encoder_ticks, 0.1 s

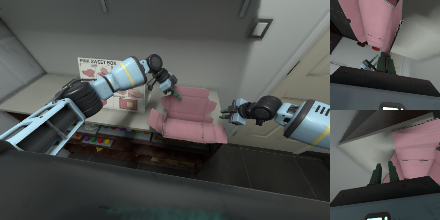R joints 88 55 -93 101 70 -42 -32, 551 -234 937, 46 36 -81, -89 19 -42, 20. L joints 88 15 -73 57 107 -73 -54, 578 7 1007, -10 -65 -76, 99 -1 -12, 3. Torso joints 496. Base. Head 9 49. Camera 120 12 1417, 65 10 -75, 15 -99 0
3052,2673,989,3194,2848,1574,1686,20,3048,2224,1213,2698,3268,1222,1432,3,496,0,0,2048,2146,2602

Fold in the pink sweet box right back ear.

3044,2660,988,3177,2844,1581,1685,20,3046,2224,1215,2697,3271,1223,1429,0,495,0,0,2048,2146,2602
